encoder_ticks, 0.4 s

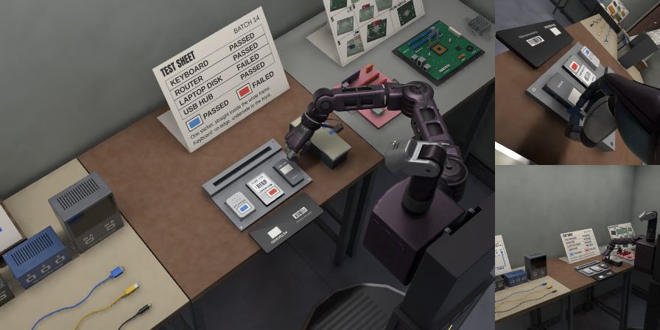R joints 80 40 -88 94 109 -57 -44, 484 -38 846, -1 4 -100, 0 100 4, 5, tips 14 27 90, 15 52 91, 6 37 62, -8 34 56, -18 33 50. Torso joints 568. Base. Camera -318 766 2430, 45 -35 -82, -63 -78 -2
2963,2498,1052,3115,3292,1405,1543,5,14,27,90,15,52,91,6,37,62,-8,34,56,-18,33,50,568,0,0,2048

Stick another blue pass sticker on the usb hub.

2953,2445,1043,3104,3255,1434,1583,5,15,26,90,15,52,91,6,37,63,-8,34,56,-17,33,50,568,0,0,2048
